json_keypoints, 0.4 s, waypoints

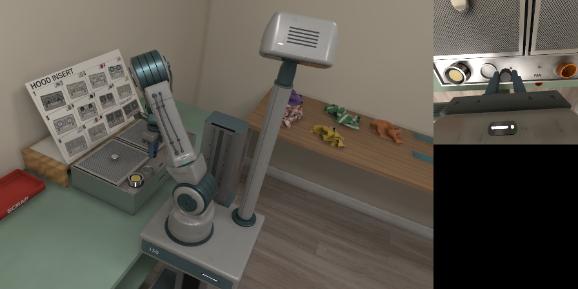R -200 -302 1003, 1 0 -100, -100 -1 -1, 27. Base. Camera 772 245 1834, -80 -23 -56, -38 91 16
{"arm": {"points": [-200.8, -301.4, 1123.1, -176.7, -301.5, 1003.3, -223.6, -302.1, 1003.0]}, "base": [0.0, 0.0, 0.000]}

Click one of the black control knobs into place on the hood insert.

{"arm": {"points": [-216.4, -298.9, 1103.4, -197.2, -299.7, 983.5, -234.1, -299.0, 983.3]}, "base": [-0.1, 0.0, 0.001]}
